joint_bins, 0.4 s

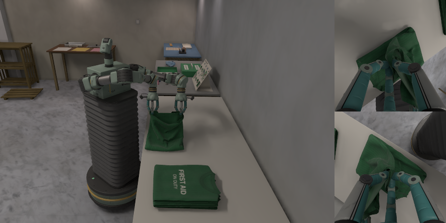R joints 111 -6 -106 100 131 -102 3, 415 62 197, 19 -22 -96, -61 73 -29, 3, tips 0 -9 146, 5 8 145, -6 7 145. L joints 76 40 -61 95 117 -113 -142, 572 194 197, 20 -23 -95, 62 -72 30, 2, tips 0 9 146, 5 -8 145, -6 -7 145. Torso joints 370. Base. Camera 1497 -1073 983, -57 69 -44, 76 65 2

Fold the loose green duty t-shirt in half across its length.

122 119 127 128 122 134 135 0 128 128 128 128 128 128 128 128 128 120 138 127 138 127 129 126 0 128 128 128 128 128 128 128 128 128 128 128 128 128
